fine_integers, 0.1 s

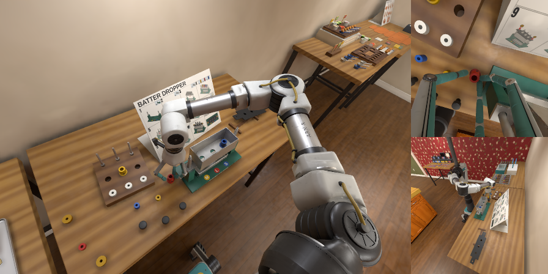R 458 -124 910, 0 0 -100, -17 -99 0, 22, tips 0 -38 199, 6 3 200, -6 4 200. Base. Camera 159 73 1627, 41 -48 -78, -63 -77 13
45809,-12441,91048,-31257,2665,-31,2177,0,-3829,19930,605,287,19950,-574,377,19965,0,0,0

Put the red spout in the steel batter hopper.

45798,-12438,91056,-31259,2665,-28,1908,0,-3329,20029,536,300,19934,-538,356,19950,-2,1,0
